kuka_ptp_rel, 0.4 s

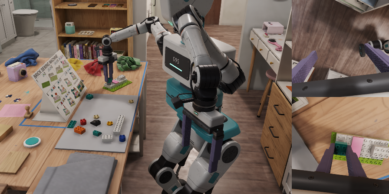R joints 67 109 -89 88 99 -70 42, 225 -668 65, 0 0 -100, -91 -42 0, 30. L joints 143 -10 117 103 40 71 110, 354 473 286, 0 0 -100, 0 -100 0, 128. Torso joints 302. Base. Camera 837 1064 861, -41 -79 -45, -89 45 1

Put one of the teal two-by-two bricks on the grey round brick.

R: PTP_REL {A1 0.10, A2 1.16, A3 1.82, A4 1.32, A5 -0.44, A6 -1.61, A7 0.61}
R: GRIP(45.3)
L: PTP_REL {A1 -0.01, A2 0.45, A3 -0.06, A4 -0.09, A5 -0.03, A6 -0.11, A7 -0.26}
